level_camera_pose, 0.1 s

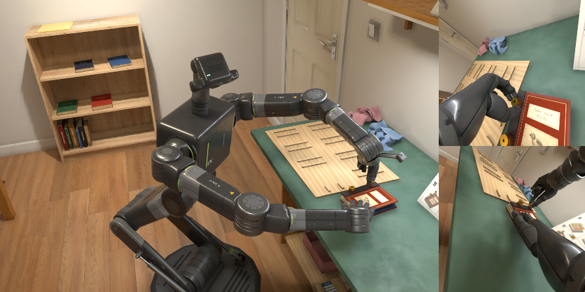R 392 962 1016, 10 97 21, 38 -23 90, 30, tips 55 104 74, 26 143 96, 5 154 102, -18 145 97, -40 123 85. L 499 894 1196, 0 100 0, -44 0 -90, 16, tips 15 -29 124, 24 -60 125, 6 -60 125, -10 -41 66, -21 -39 59. Base. Camera 955, -3 51 86, 100 6 0
R598740504510597521538477590030t500500500i500500500m500500500r500500500l500500500 L625724549500600500456500410016t500500500i500500500m500500500r500500500l500500500 B500500500

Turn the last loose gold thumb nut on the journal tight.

R597743503507598516539483591014t501500500m500478519 L625724549500600500456500410000t501487497i499502499m500503498r500500498l501500498
